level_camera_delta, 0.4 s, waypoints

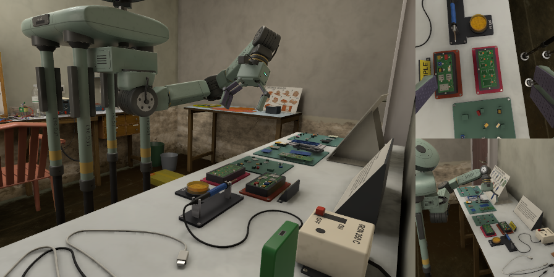R 104 76 829, -33 87 -36, -73 0 68, 120. Base. Camera 289, 1 21 98, 100 -3 0

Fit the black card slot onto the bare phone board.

R529503553497487502500 B500500500
